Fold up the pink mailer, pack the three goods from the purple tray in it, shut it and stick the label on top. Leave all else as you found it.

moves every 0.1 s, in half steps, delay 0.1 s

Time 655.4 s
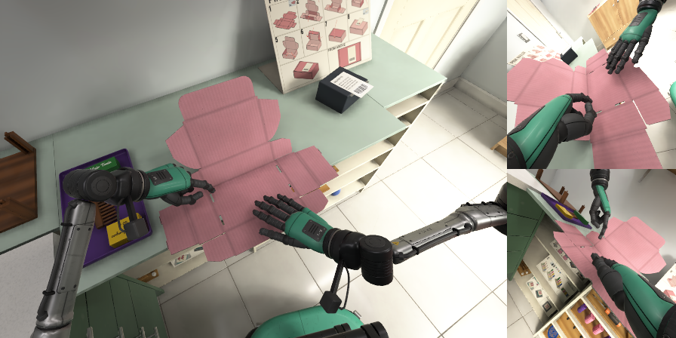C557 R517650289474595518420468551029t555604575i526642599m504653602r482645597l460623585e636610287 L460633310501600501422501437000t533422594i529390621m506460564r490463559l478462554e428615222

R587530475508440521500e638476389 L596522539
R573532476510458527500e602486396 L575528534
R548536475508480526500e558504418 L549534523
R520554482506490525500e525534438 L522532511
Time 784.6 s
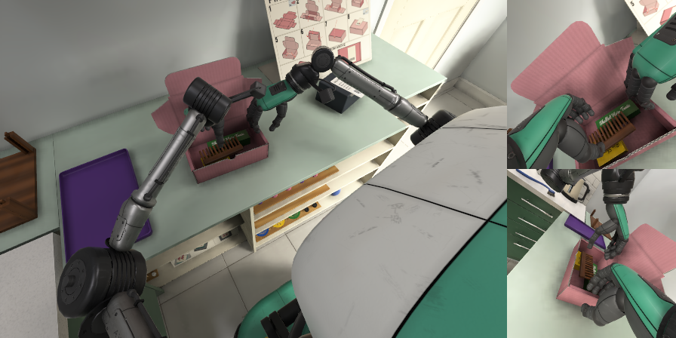C557 R502628361483598496404482481026t515526624i521568625m504567625r488568622l473570610e605611336 L469615349499600503539503408054t515487624i521419625m503418625r488420621l473417609e435603262

L507364476531512511500t500498500i500502500l500501500e479450492
L508376484529512510500t500497500i500502500l500501500e485456493
L504396500523510512500t500491499i500505500m500503500
L505418519517506515500t500499500i500501500m500501500
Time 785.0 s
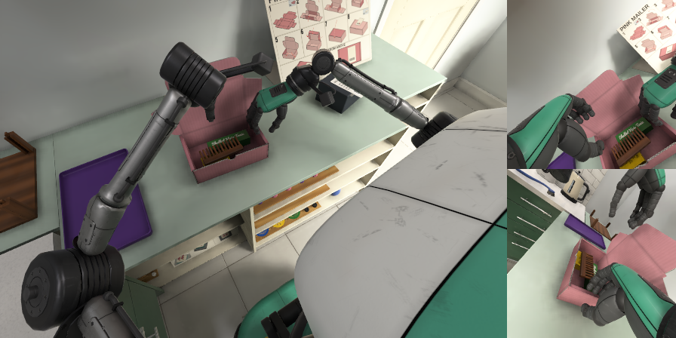C557 R502628361482598497404482481026t515526624i521568625m504568625r488568622l473570610e605611336 L470588347491597524530525408045t515481624i521423625m504421625r488422621l473419609e432593261

L511438560509502524500t500503500m500501500
L516454610501496538500
L517470608499492537500
L511488556499496521500
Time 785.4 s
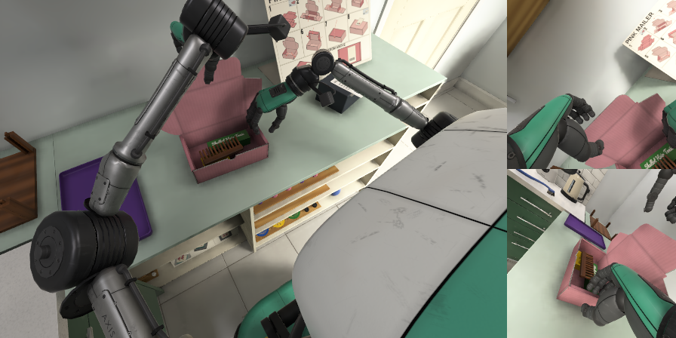C557 R502628361482598496404482481026t515526624i521568625m504568625r488568622l473570610e605612336 L471577365469592525525533409047t515484624i521422625m504422625r488422621l473420609e444581273

hold
Rm500499501 L494500499
R500508500m500499501
L496512507t500496500i500505500m500505500r500504500l500505500
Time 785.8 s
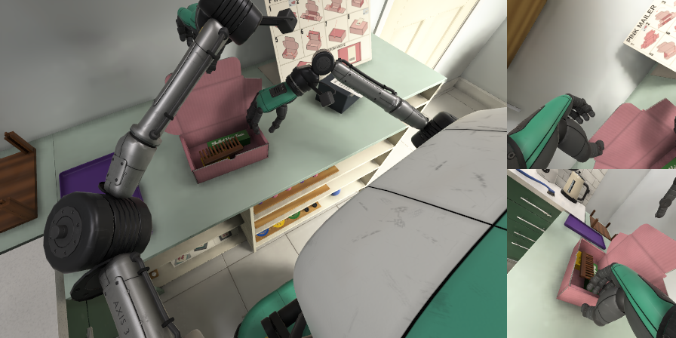C557 R502628361482598497404482481026t515526624i521568625m504567625r488568622l473570610e605612336 L471576367467591525524534409047t515484624i521422625m504422625r488422621l472420609e445580274

L492530514
L487544518t500496500i500505500m500505500r500505500l500505500
L484548519t500496500i500505500m500505500r499504500l500505500
L486536515i500504500m500505500r499504500
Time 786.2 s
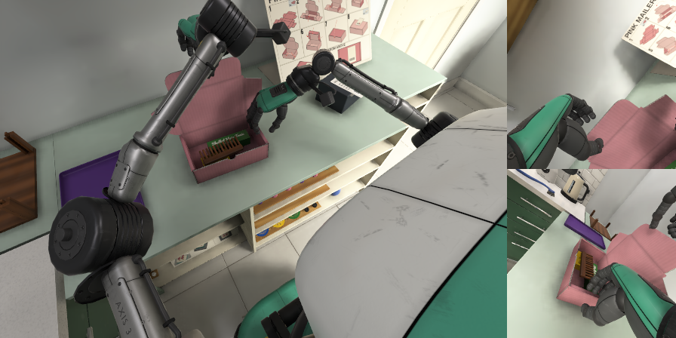C557 R502628361482598497404482481026t515526624i521568625m504567625r488568622l473570610e605612336 L468586370467591525524533409035t515479624i521430625m504429625r487428621l472427609e444584273

L493516508t500497500r500503500
Lt499500500i500499500m499500500
L500500500t500496500i500503500m500501500
Lt500499500i500501500m499500500
Lt500496500i500505500m500505500r500504500l500505500
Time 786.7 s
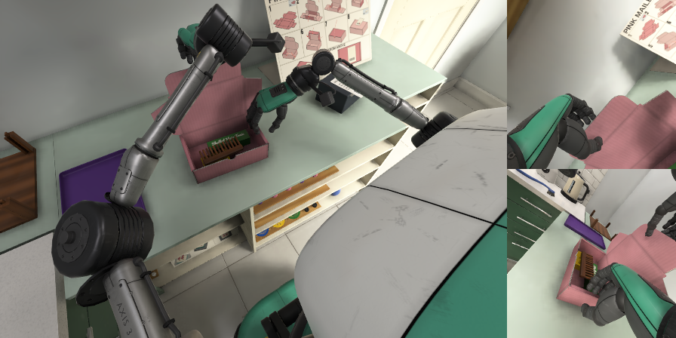C557 R502628361482598497404482481027t515526624i521568625m504568625r488568622l473570610e605612336 L467586370467591525524534409030t515476624i521432625m504431625r488430621l472428609e444586273

Lt500496500i500505500m500505500
Li500505500m500505500r500504500l500505500
Lt500496500i500505500m500505500r500504500l500505500
Lt500497500i500505500m500505500r500504500l500505500
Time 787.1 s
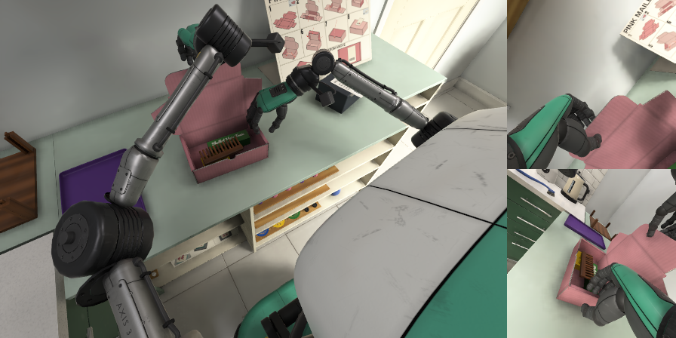C557 R502628361482598497404482481026t515526624i521568625m504568625r488568622l473570610e605612336 L467586370467591525524534409020t515472624i521437625m504437625r488435621l472434609e444586273

Rm500500502 Lt500496500i500505500m500505500r500504500l500505500
Lt500496500i500505500m500505500r500504500l500505500
Lt499496500i500505500m500505500r500504500l500505500
Lt499496500i500506500m500506500r500504500l500505500
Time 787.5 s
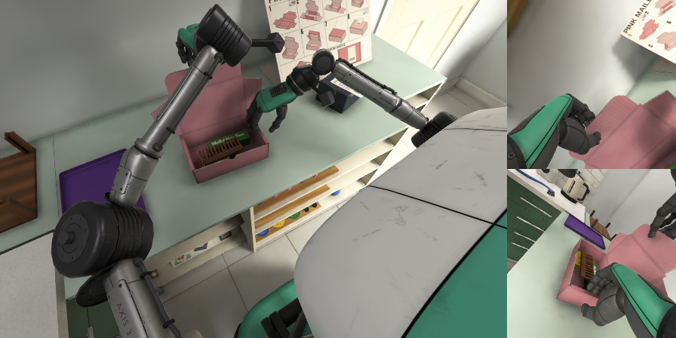C557 R502628361482598497404482481026t515526624i521568625m504567626r488568622l473570610e605612336 L467586370467591525524534409009t516467624i521444626m504443626r488440621l472441609e444586273

Rm500501501 Lt500496500i500505500m500505500r500504500l500505500
Lt500496500r500504500l500504500
Lt500499500i500503499r500506500l500504500
Lt501491497i499507497m500503498r500508500l500505500
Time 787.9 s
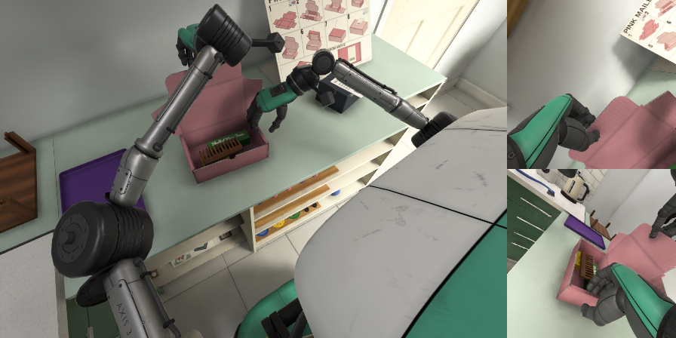C557 R502628361482598497404482481026t515526624i521568625m504567626r488568622l473570610e605612336 L468586370467591525524534409002t515465625i521448626m504449626r488446622l472447609e444586273

Lt502483493i499511495m501504497
Rm500501500 Lt502479491i499512495m501505497r500505499
Li499511496r501504498
Lm500505498r501504498
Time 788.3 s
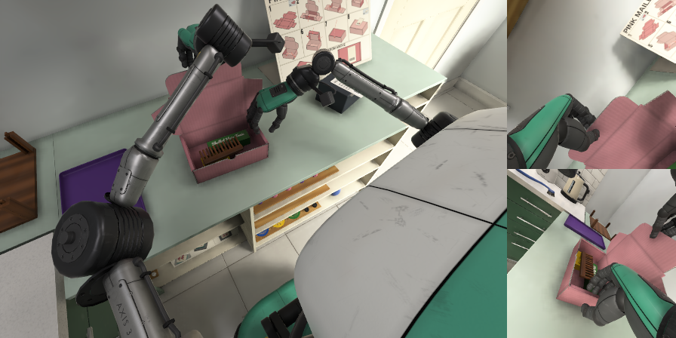C557 R502628361482598497404482481026t515526624i521568625m504568625r488568622l473570610e605612336 L467587370467591525524533409000t515463624i521449625m504450625r487450622l472451609e444586273

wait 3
Rm500500502
L499500502
L498500503
hold
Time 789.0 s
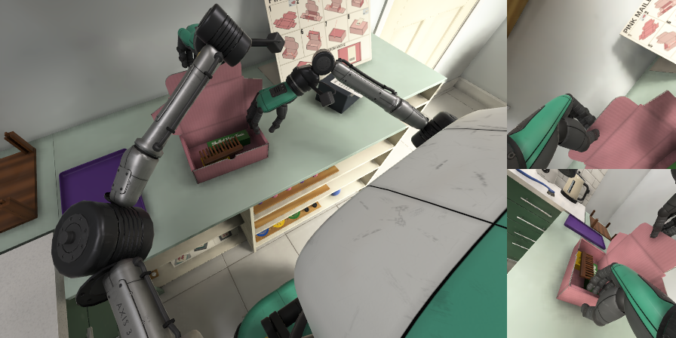C557 R502628361482598497404482481027t515526624i521568625m504568625r488568622l473570610e605612336 L467586370467591525524533409000t515463624i521449626m504450625r487450622l472451609e444586273

hold
hold
L506502483513498505500e480508486
L513506466526498511500e465520472
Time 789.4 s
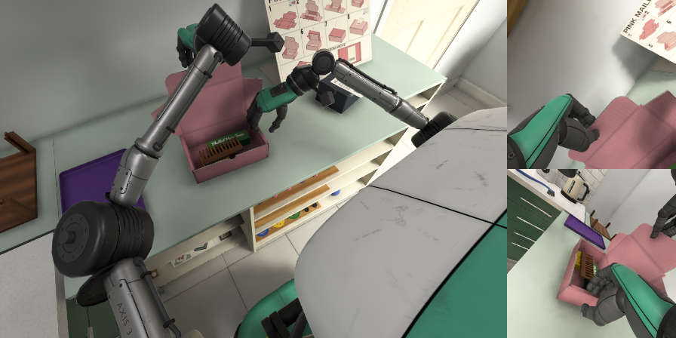C557 R502628361482598497404482481026t515526624i521568625m504568625r488568622l473570610e605612336 L468587369465590528524537410000t515463624i521449626m504450625r487450622l472451609e443586272

L514512462532500512500e462530466
L512520468537500513500i499511495m500504498r501505498e467534466
L509526473538500514500
L508534479537500515500
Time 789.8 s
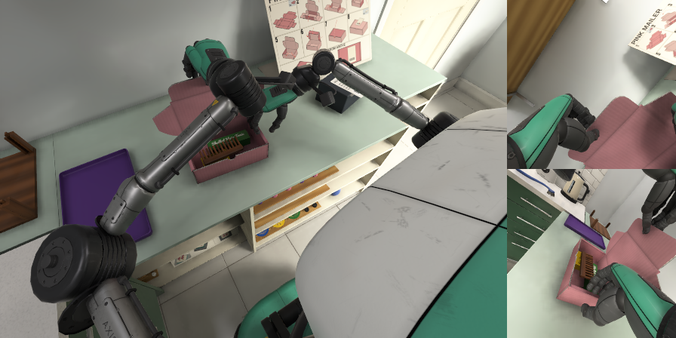C557 R503628361482598497404482481027t515526624i521568625m504568626r488568622l473570610e605612336 L471588362455572553517565426000t515462623i521449625m503449625r487450622l472451609e436593264

L507542485537498515500
Rm501500500 L502550492537498515500t502482494i498512495r501507496
L501554498536500514500t503483494m501506497r501505498
L498556503536500514500e496538484
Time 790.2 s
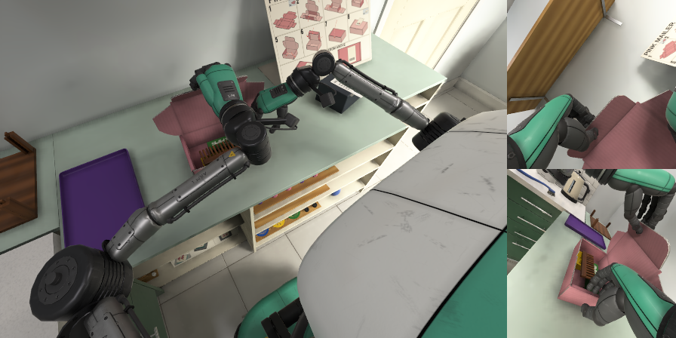C557 R503628361482598497404482481027t515526624i521568625m504569626r488568622l473570610e605612336 L472593359448551569509583445000t514460623i520447626m503448625r487451622l472451609e433601259

Rm500498499 L496552507537500515500e502534489
L494550510537500515500t502482492i500515494r500502499e508536495
Rr499501500 L491550518536498514500e513534501
L491548523531498511500
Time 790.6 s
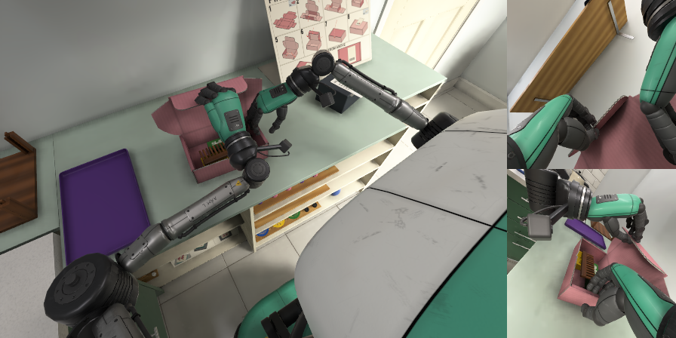C557 R503628361482598497404482480027t515526624i521568625m504569625r488568621l473570610e605612336 L472600361443522579497596472000t516461624i520446626m503449625r487453621l472451609e434608258

L494536517516500508500t501481492m501505498r501502499
hold
Rm499498500
hold
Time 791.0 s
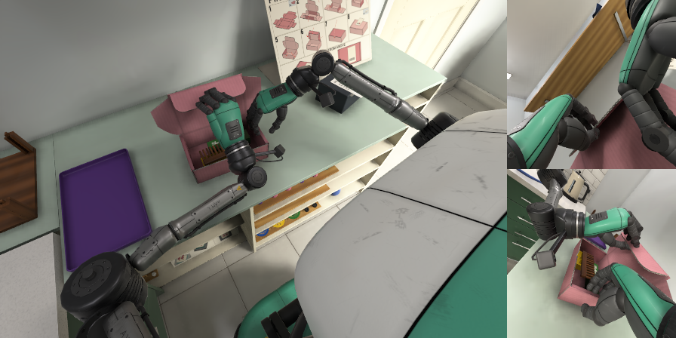C557 R503628361482598497404482480027t515526624i521568625m503568625r487568622l473570610e605612336 L471602362443512581493598481000t516462624i520445627m504447626r488453621l472451609e436610259

Rr500500501
Rm500497499
Lt499486495i500512496m500505498r500501500
Lt500495498i500504498m500502499r500501500
Rr500501501 Lt500501500i499500500m500499500r500499500
Rm501497499 Lt500501500i499499500l500498500
Lt500502500m500499500r500498500l500497500
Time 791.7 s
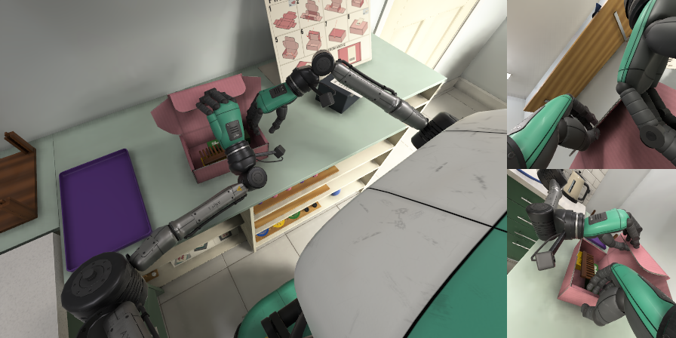C557 R502628361482598497404482480027t515526624i521568625m504568625r487567622l473570610e605612336 L471603363443513581493598480004t516463624i520442627m503445627r488452622l472451609e436611259

Rr500502500 Lt500502500i500500499m500499499r500497500l500496500
Lt500506500i500496498m500493499r500493500l500493500
Rm500497500 Lt499511500i500490497m501487499r500485500l499486500
Rr500502501 Lt499515501i501484498m501482499r499479502l500480500
